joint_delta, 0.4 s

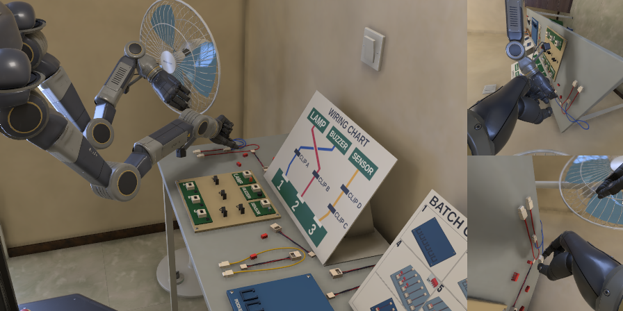R joints -21 42 -21 54 23 -35 -76, 647 145 52, 78 -1 -63, 1 100 -1, 3, tips 15 33 124, 16 58 126, 7 45 63, -10 41 57, -22 41 51. L joints -10 33 48 101 35 -111 -126, 523 249 144, 72 -1 -69, 1 100 0, 1, tips 15 -35 124, 16 -59 126, 6 -43 74, -10 -40 66, -21 -39 60. Torso joints 531. Base. Camera 210 -1248 814, 26 84 -48, 96 -30 1

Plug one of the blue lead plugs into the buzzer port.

R554535509554556372474497t501507498i501493498m500500500r499501501l500500500 L472477494442507597470499t500497500i500504500m500500501r500499500l501500500 B500500500
